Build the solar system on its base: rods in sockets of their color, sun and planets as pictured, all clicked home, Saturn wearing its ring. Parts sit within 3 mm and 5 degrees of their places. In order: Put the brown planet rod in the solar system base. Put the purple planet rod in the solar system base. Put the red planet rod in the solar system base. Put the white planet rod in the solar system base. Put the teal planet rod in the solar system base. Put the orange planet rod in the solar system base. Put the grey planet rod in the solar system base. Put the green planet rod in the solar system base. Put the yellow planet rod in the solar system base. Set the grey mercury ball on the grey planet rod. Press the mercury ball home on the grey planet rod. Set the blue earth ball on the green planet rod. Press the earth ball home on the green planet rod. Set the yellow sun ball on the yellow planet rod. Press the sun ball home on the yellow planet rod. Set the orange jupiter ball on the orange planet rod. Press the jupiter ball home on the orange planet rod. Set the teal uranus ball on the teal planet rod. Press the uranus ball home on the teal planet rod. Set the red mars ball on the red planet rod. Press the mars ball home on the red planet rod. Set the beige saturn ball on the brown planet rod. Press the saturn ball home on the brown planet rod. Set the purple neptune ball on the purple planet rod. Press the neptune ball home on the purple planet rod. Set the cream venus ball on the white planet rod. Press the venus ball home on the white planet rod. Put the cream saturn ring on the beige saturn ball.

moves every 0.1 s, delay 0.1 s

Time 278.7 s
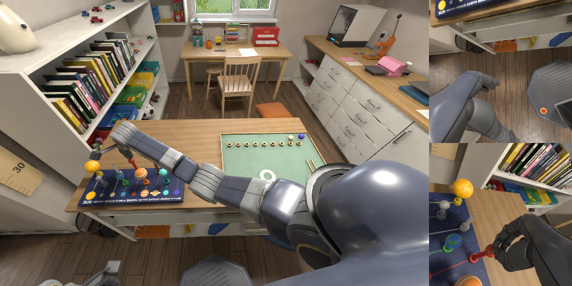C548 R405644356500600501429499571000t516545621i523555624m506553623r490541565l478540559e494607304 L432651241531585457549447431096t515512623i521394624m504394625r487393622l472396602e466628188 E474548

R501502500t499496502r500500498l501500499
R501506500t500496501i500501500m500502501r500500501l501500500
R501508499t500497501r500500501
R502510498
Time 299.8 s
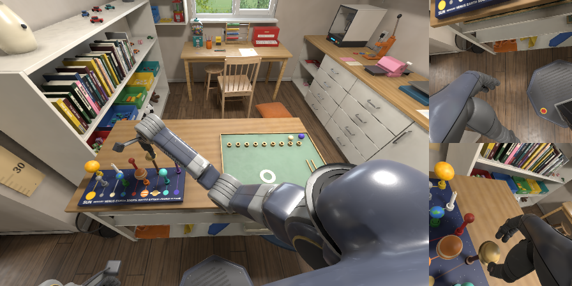C548 R429634357500600500437500577045t515517624i524576625m507578625r490542558l478541553e507618302 L432651241531585457549447431096t515512623i521394624m504394625r487393622l472396602e466628188 E474548

Rl500500503
R501499500r500500502l500500503
Rt500508500i500492500m500492500r500499505l501499503
Rt500512500i500489500m500488500l501499503
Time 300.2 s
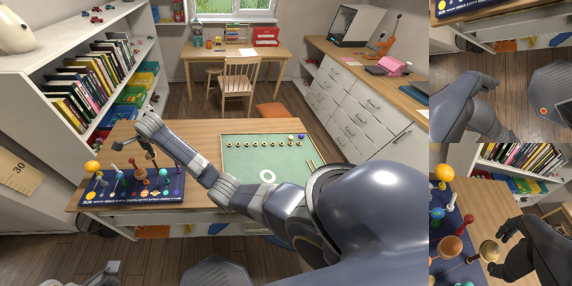C548 R429634357500600500437500577045t515517624i524577625m506577625r490541562l478540557e507618302 L432651241531585457549447431096t515512623i521394624m504394625r487393622l472396602e466628188 E474548

Rt500512500i500489500m500488500
Rt500511500i500489500m500492500
Rt500503500i500496500m500494500
Rt500503500i500496500
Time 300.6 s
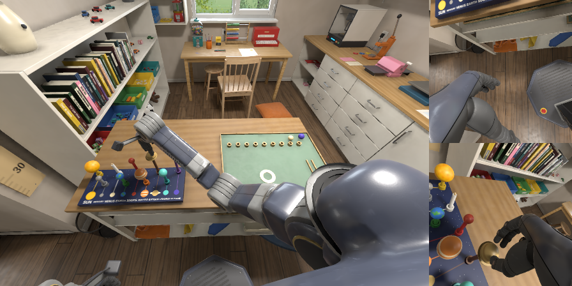C548 R429634357500600500437500577017t515531624i524563625m506563626r490540566l479539560e507618302 L432651241531585457549447431096t515512623i521394624m504394625r487393622l472396602e466628188 E474548

Rt500503499i499498500m500497499
Rt501515495i498492498m499493497r500500498l500500498
Rt500504499i499498500m500497499r500500499l500500499
Rt501511496i499495498m500494497r500500498l500500498
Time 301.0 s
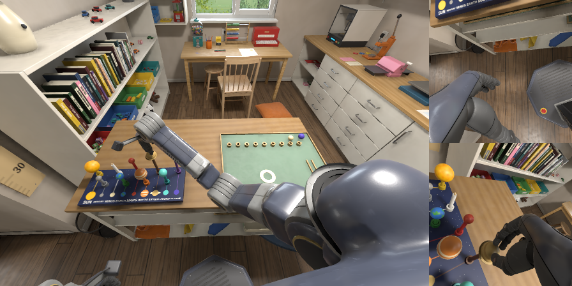C548 R429634357500600500437500577003t516539622i523557624m506557624r490540565l479539559e507618302 L432651241531585457549447431096t515512623i521394624m504394625r487393622l472396602e466628188 E474548

R501501499t500496502i501501501m500501501r500500501l500500501
R501504499t499494503i501503501m500504502
R501507499
R502510499i501504501
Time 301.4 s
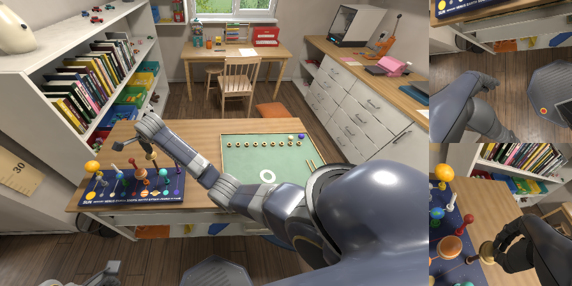C548 R429634357499600501436499577006t515537624i523557624m506558625r490540566l478539559e507619302 L432651241531585457549447431096t515512623i521394624m504394625r487393622l472396602e466628188 E474548

R502514499i501504501
R502517499i501506502
R502518498i500502501
R503520497t501500499
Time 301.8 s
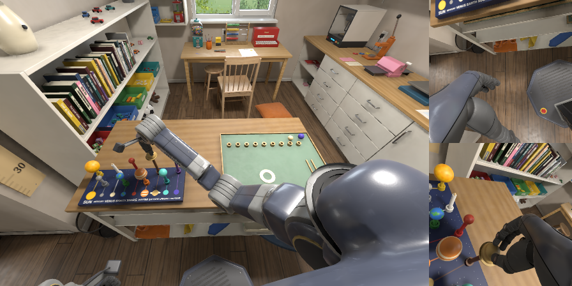C548 R429636358498600502437497577012t515533625i524561626m506559624r490540566l478539559e507619302 L432651241531585457549447431096t515512623i521394624m504394625r487393622l472396602e465628189 E474548

R503521497i500498500m500502502
Rt501501499m500502503
R503515498t501498500i500503500m500507504
R503506498m501508504
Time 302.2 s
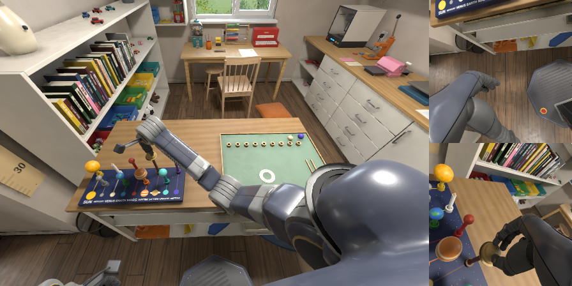C548 R428636358498600502436497577012t514532624i524560626m506558623r490540566l478539559e507619303 L431651242531585457549447431096t515512623i521394624m504394625r487393622l472396602e465629189 E474548

R503500498t501495500i500507499m501512504
R502498498t501494500i500504499m501512504
R501497499t500492500i500507500m500516503
Rt500488500i500511500m499511499
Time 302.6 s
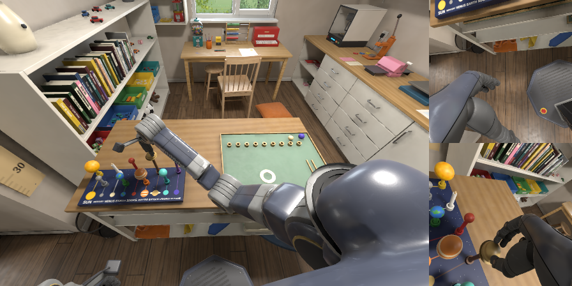C548 R429635357500600500437500577026t515527624i524566625m507570627r490540566l478539559e507619302 L432651241531585457549447431096t515512623i521394624m504394625r487393622l472396602e466628188 E474548

Rm499506498
Rt500494500i500506500m500501498
hold
Rm500499500
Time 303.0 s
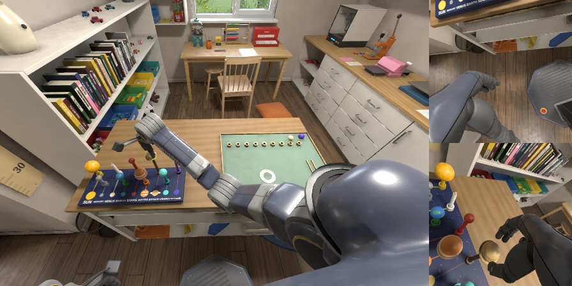C548 R429635357500600500437500577046t515517624i524577625m506578625r490540566l478539559e507618302 L432651241531585457549447431096t515512623i521394624m504394625r487393622l472396602e466628188 E474548

R500503499
R499509499
R499512499
R499511500
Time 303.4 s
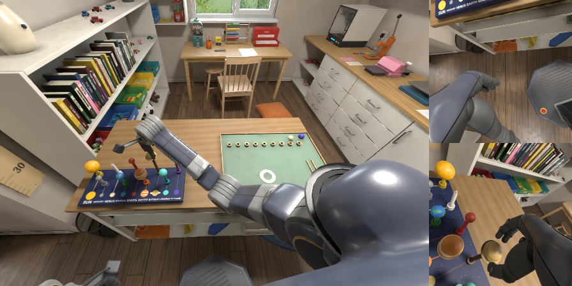C548 R429638357500600500436500577046t515516624i524577625m506577625r490540566l478539559e507619301 L432651241531585457549447431096t515512623i521394624m504394625r487393622l472396602e466628188 E474548

R500508500
hold
hold
R501499499
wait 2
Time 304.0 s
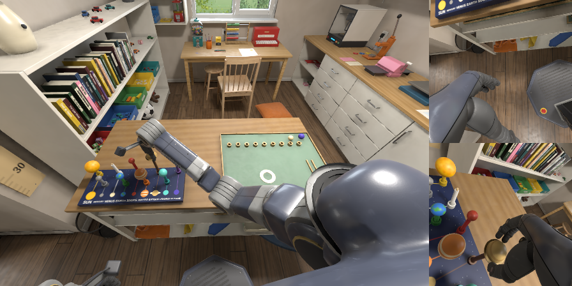C548 R429640357500600500437500577046t515516624i524577625m506577625r490540566l478539559e508620301 L432651241531585457549447431096t515512623i521394624m504394625r487393622l472396602e466628188 E474548

hold
hold
R502499500
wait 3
Rt500505500i500495500m500495500
hold
Ri500495500m500495500
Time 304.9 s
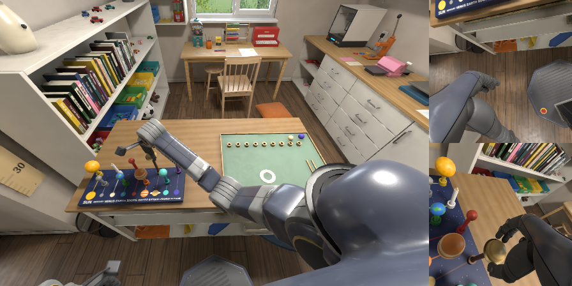C548 R429640357500600500437500577042t515518624i524575625m506575625r490540566l478539559e508620301 L432651241531585457549447431096t515512623i521394624m504394625r487393622l472396602e466628188 E474548

Rt500498500i500501500m500495500
Rt500503500i500499500m500498500
Rt500508499i499496500m500497499r500500498l501500498
R501500499t500510498i499495499m500496498r500500497
R501498499t501512498i499494499m500494498l501501497
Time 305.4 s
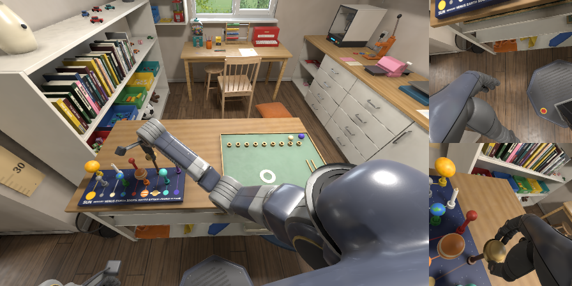C548 R429640357500600500437500577037t515520624i523571625m506572626r490540564l479539558e508620301 L432651241531585457549447431096t515512623i521394624m504394625r487393622l472396602e466628188 E474548

R501496499t501512498m500493498r500500497
R500494499t501513498i500494499m500492498r500500497l501500498
R500493499t501513498i500493499m500491498l500500498
Rt501515497i499492499m500489497r500500497l500500498
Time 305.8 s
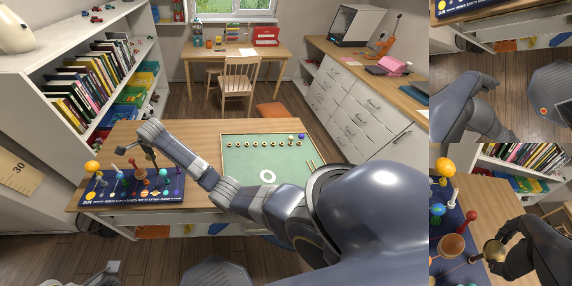C548 R428637354500600500437500578032t515522624i524570625m506569625r490540561l479539555e506617297 L430649238531585457549447431096t515512623i521394624m504394625r487393622l472396602e463626184 E474548

Rt501517496i499491498m500493498l500500498
Rt501512498i499494499m500496499r500501497l500501498
Rt500505499i500497499m500498499r500501499
Rt500503500i500499500m500499500
Rt500501500i499500500m500499500r500499501l500499501
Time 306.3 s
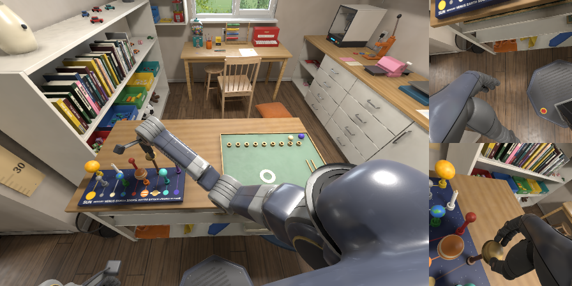C548 R429638357500600500437500577029t515524624i523568625m506568625r490540559l478540553e507619302 L432651241531585457549447431096t515512623i521394624m504394625r487393622l472396602e466628188 E474548

Rt500499500i500501500m500502500
Rt500498500i500503500m500503500
Rt500497500i500504500m500505500
Rt500492500i500509500m500509500r500500502l501500502
Rt500486500i500512500m500512500l501499502
Rl501499503
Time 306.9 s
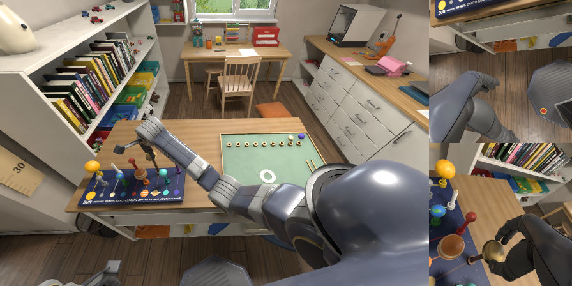C548 R429638357500600500437500577042t515518624i524575625m506575625r490540560l479539555e507619301 L432651241531585457549447431096t515512623i521394624m504394625r487393622l472396602e466628188 E474548

Rt500494500r500500502
Rr500500502l500500502
Rt500501500r500500502l500500502
Rr500500502
R501497500r500500502
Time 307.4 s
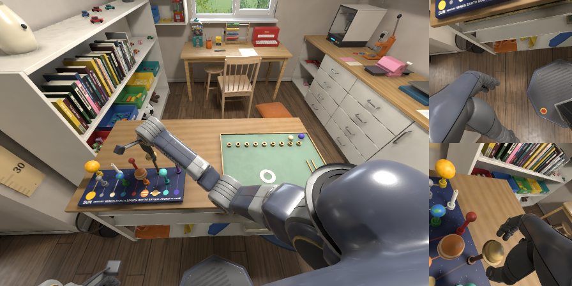C548 R429638357500600500437500577058t515510624i524582625m506583625r490540563l479538558e507619301 L432651241531585457549447431096t515512623i521394624m504394625r487393622l472396602e466628188 E474548

R501493500l500501501
R501486499r500500502
R501479499r500501501
R501478499
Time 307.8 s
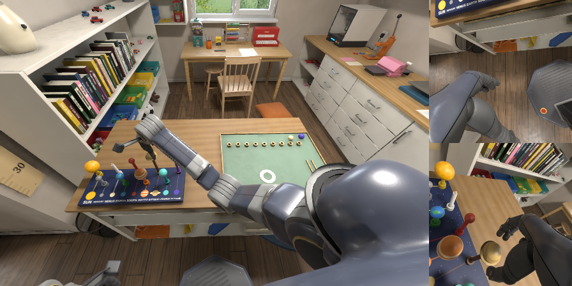C548 R429634357500600500437500577057t515510624i524582625m506583625r490540566l479539559e506617303 L432651241531585457549447431096t515512623i521394624m504394625r487393622l472396602e466628188 E474548

R501483499
R500490499
hold
R501499499
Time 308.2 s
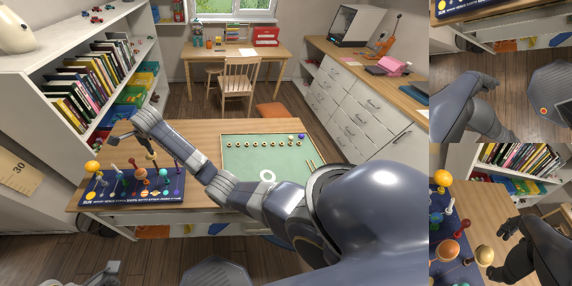C548 R429628357500600500437500577057t515510624i524583625m506583625r490540566l479539559e505616304 L432651241531585457549447431096t515512623i521394624m504394625r487393622l472396602e466628188 E474548

hold
hold
B499497500
B498486500
B496472500
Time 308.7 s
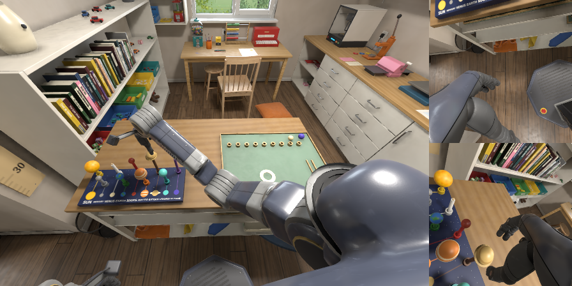C548 R429628357500600500437500577057t515510624i524583625m506583625r490540566l479539559e507616305 L432651241531585457549447431096t515512623i521394624m504394625r487393622l472396602e468628189 E474548

B494459500
B492450500
B492445501
B492444501
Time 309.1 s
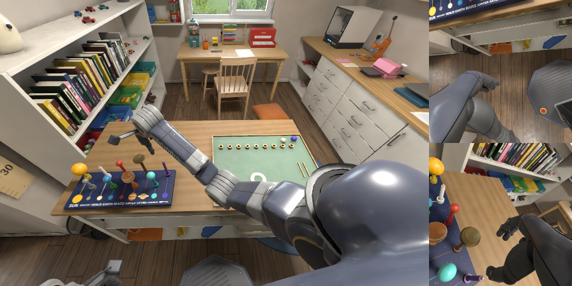C548 R439622356500600500436500577057t515510624i524583625m506583625r490540566l479539559e518610304 L442645240531585457550447431096t515512623i521394624m504394625r487393622l472396602e480623188 E474548

B492447500
B493454500
B494465500
B496478500
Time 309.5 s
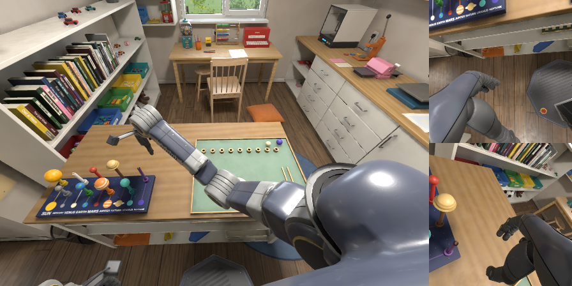C548 R434628359499600500436500576057t515510624i524583625m506583625r490540566l479539559e511616307 L438651243531585457550447432096t515512623i521394624m504394625r487393622l472396602e473628190 E474548

B499491500
hold
hold
hold
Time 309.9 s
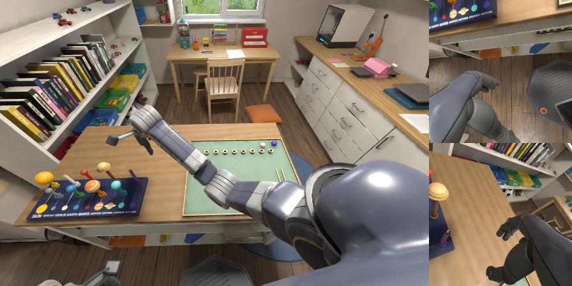C547 R433623360500600500436500577057t515510624i524583625m506583625r490540566l479539559e510611307 L437646243531585457550447431096t515512623i521394624m504394625r487393622l472396602e472624191 E474548

R504499500
hold
hold
hold
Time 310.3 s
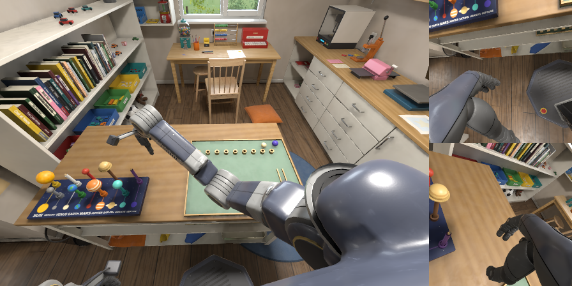C548 R429628358500600500435500576057t515510624i524583625m506583625r490540566l479539559e506616306 L434651242532585458551447432096t515512623i521394624m504394625r487393622l472396602e469629189 E474548

hold
hold
R509501502500502500500t500504500i500497500m500497500
R519504505500505500500t501505500i500498500m500498500
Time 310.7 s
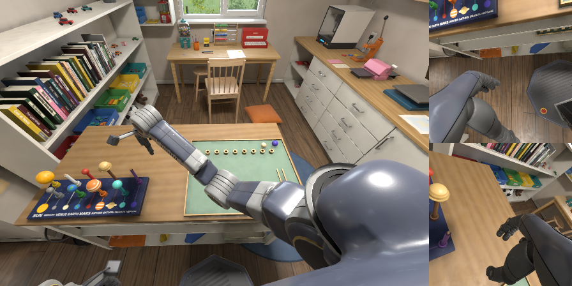C548 R429628358500600500435500576057t515510624i524582625m506583625r490540566l479539559e506617306 L434651242532585458551447432096t515512623i521394624m504394625r487393622l472396602e469629189 E474548

R532507509500508500500t500503500i500497500m500497500
R542509512500510500500t500506500i500497500m500497500
R547511514500512500500t500500501i500499500m500500501
R549512515500513500500t500499500m500500501
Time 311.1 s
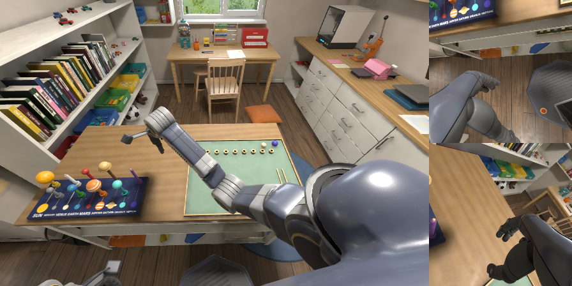C548 R444632363500600500446500584048t515516624i524579625m506579625r490540566l479539559e514623303 L434651242532585458551447432096t515512623i521394624m504394625r487393622l472396602e469629189 E474548

R549512515500513500500t500498500
R548512514500513500500m500500499
R548512514500513500500
R548512515500512499500
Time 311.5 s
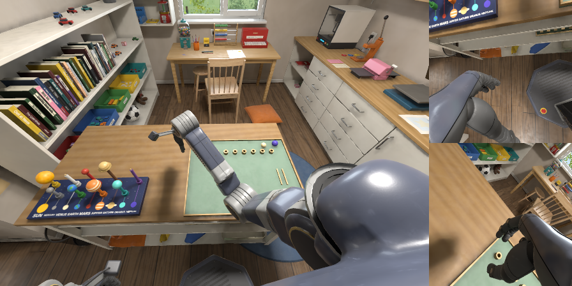C548 R465638370499600500464500593050t515514624i524579625m506580625r490540566l479539559e523629298 L434651242532585458551447432096t515512623i521394624m504394625r487393622l472396602e469629189 E474548

R548512515500512499500
R548512514500513500500
R549512514500513500500
R549511514500513499500
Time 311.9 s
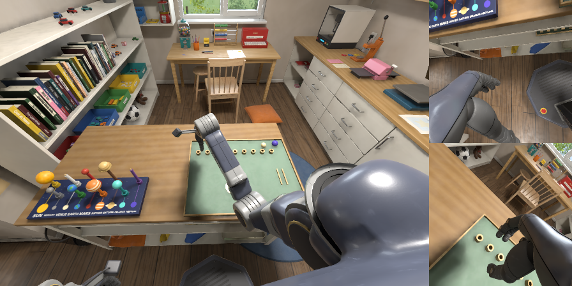C548 R487644377499600500483500599050t515514624i524579625m506580625r490540566l479539559e529632294 L433651242532585458551447432096t515512623i521394624m504394625r487393622l472396602e468629189 E474548

R548511514500513499500
R548512514500513500500
R548512515501512500500
R548512515501512500500
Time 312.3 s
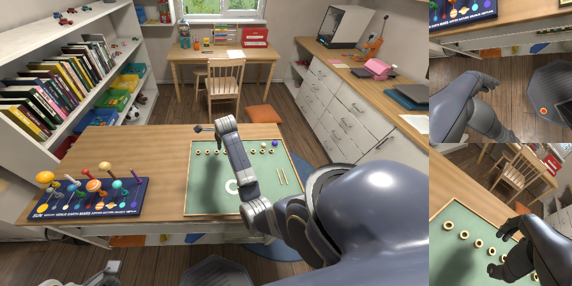C548 R508649384499600500503500600050t515514624i524579625m506580625r490540566l479539559e533633293 L433651242532585458551447432096t515512623i521394624m504394625r487393622l472396602e468629189 E474548

R548512514500513500500
R548512514500513499500
R548511514500513499500
R547511514500513500500
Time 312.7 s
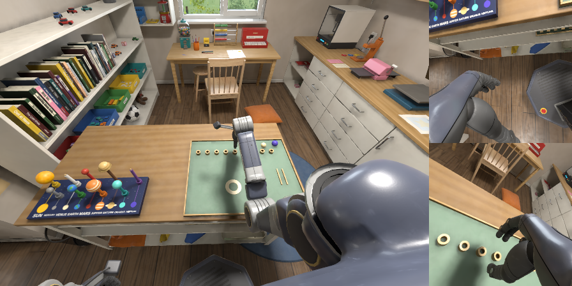C548 R530655391500600500523500597050t515514624i524579625m506580625r490540566l479539559e535632294 L433651242532585458551447432096t515512623i521394624m504394625r487393622l472396602e468629189 E474548

R548511515501513500500
R548511514501512500500
R548511514500512499500
R548512514500513499500
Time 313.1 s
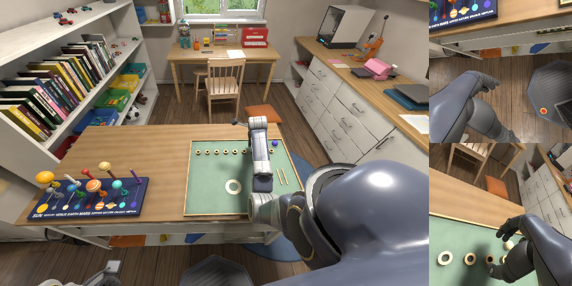C548 R551660398499600500541500591050t515514624i524579625m506580625r490540566l479539559e538630300 L433651242532585458551447432096t515512623i521394624m504394625r487393622l472396602e468629189 E474548

R547511514501513500500
R547511514501513500500
R547511514501513499500
R544510513500512499500
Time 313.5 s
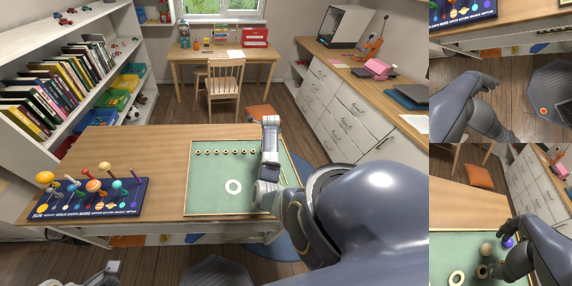C548 R573666405499600500559501581050t515514624i524579625m506580625r490540566l479539559e543625309 L433651242532585458551447432096t515512623i521394624m504394625r487393622l472396602e468629189 E474548

R533507509500509500500
R521503505501505500500
R509501502501503499500
hold
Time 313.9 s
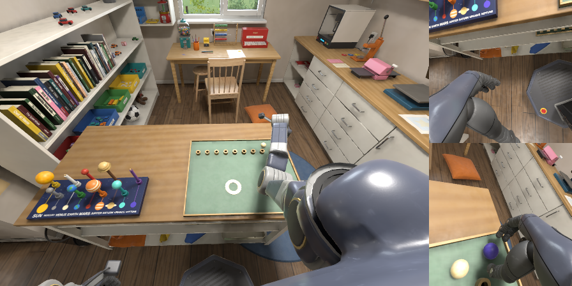C548 R586669409499600500568501574050t515514624i524579625m506580625r490540566l479539559e546620314 L433651242532585458551447432096t515512623i521394624m504394625r487393622l472396602e468629189 E474548

hold
hold
R500499499
hold
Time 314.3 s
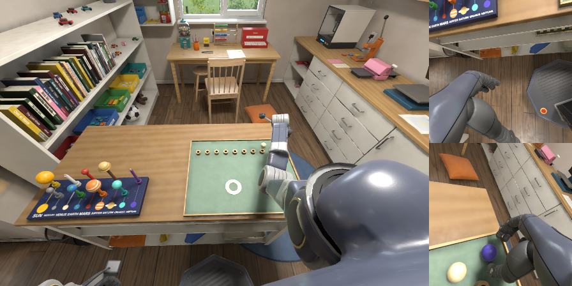C548 R586669410500600500568500573050t515514624i524579625m506580625r490540566l479539559e547620314 L433651242532585458551447432096t515512623i521394624m504394625r487393622l472396602e468629189 E474548

R500501499
R500505499
R500510499
R500514499500499500500
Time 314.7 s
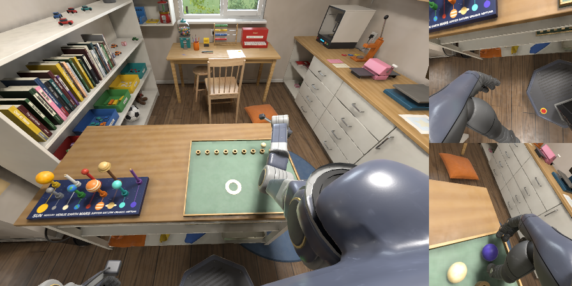C548 R586672410500600500568500573050t515514624i524579625m506580625r490540566l479539559e547620314 L433651242532585458551447432096t515512623i521394624m504394625r487393622l472396602e468629189 E474548

R500514499
R500511499
R500507499
hold
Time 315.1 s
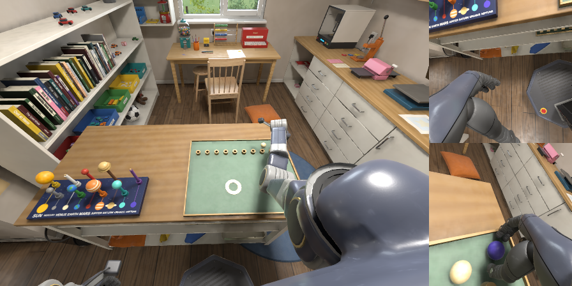C548 R586678410500600500568500574050t515514624i524579625m506580625r490540566l479539559e547620314 L433651242532585458551447432096t515512623i521394624m504394625r487393622l472396602e468629189 E474548

hold
Rt500504500i500496500m500496500
Rt500505500i500495500
Rt500505500i500495500m500496500
Rt500505500i500495500m500496501
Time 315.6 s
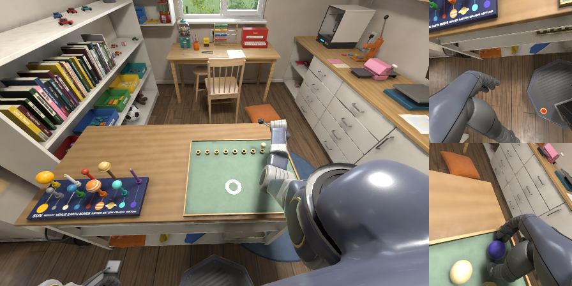C548 R586678410500600500568500574043t515518625i524575625m506576625r490540566l479539559e547620314 L433651242532585458551447432096t515512623i521394624m504394625r487393622l472396602e468629189 E474548

Rt500504500i500495500m500496501
Rt500504500i500495500m500495500
Rt500504500i500495500m500494500
Rt500505500i500495500m500494500
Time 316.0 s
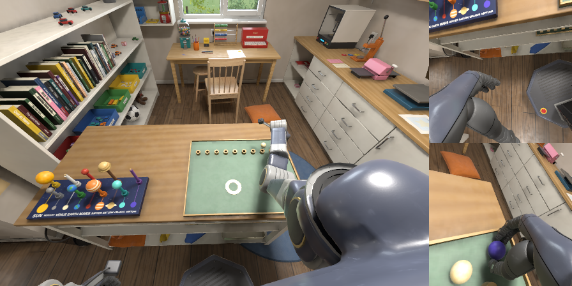C548 R586678410500600500568500574033t515522625i524570625m506571625r490540566l479539559e547620314 L433651242532585458551447432096t515512623i521394624m504394625r487393622l472396602e468629189 E474548

Rt500500499i500501500m500495500
Rt500503499i500499499m500499499
Rt501508498i499497499m500498498r500500499l500500499
Rt501508499m500499499r500500497l500500497
